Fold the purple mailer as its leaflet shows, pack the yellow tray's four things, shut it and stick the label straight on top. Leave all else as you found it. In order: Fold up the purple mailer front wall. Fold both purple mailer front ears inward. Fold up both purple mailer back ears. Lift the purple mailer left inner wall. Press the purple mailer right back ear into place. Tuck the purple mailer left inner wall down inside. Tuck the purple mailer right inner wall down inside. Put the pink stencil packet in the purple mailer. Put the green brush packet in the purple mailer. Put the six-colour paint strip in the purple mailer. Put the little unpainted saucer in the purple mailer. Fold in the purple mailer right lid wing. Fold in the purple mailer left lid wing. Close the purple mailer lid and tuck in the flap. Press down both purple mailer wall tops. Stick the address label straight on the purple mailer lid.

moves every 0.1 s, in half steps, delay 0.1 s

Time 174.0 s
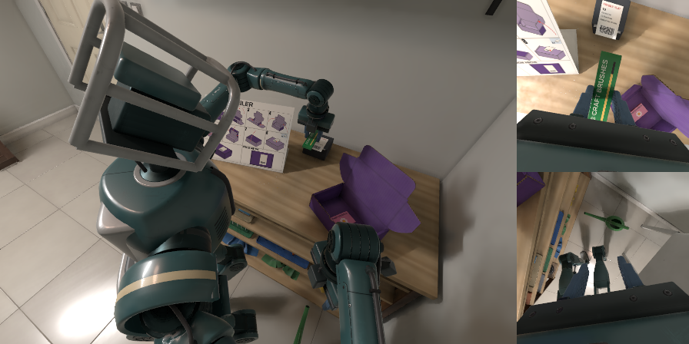C545 R536637292500600500520500402052e522598220 L552630422514595527587502450034e484585452

L548540390498522500500e572500443
L552542391498524500500e573508437
L552544393498524500500e570512432
L553544395498524500500
L555546397500524500500
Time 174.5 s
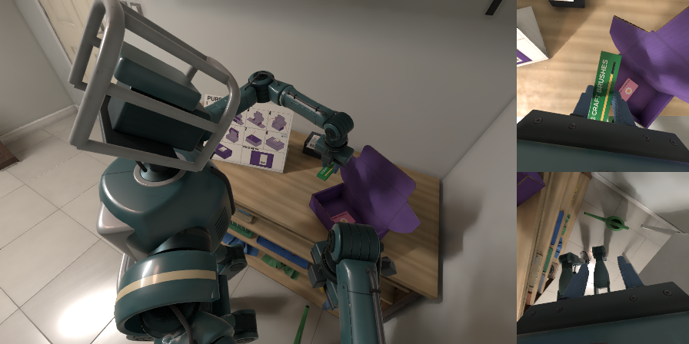C545 R536637292500600500520500402052e522598220 L565641393518596523574502433034e503587437

L559550400498526500500
L560554402498526500500
L561558411498526500497e544536416
L562560417498528500497e536536417
L566564432498530500497e527540421
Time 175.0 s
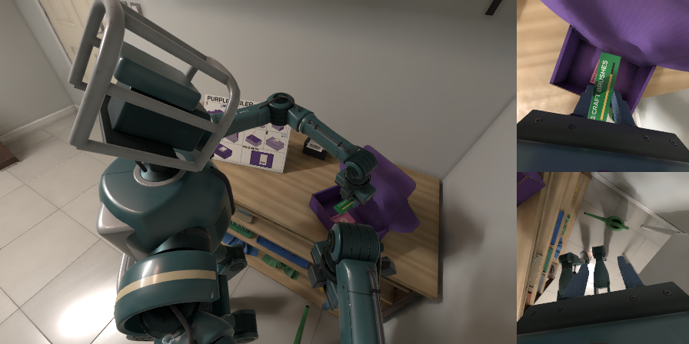C545 R536637292500600500520500402052e522598220 L581655368522596517557502418034e517595415

L561562447498530498497
L539540470498518498500
L516514490
hold
hold
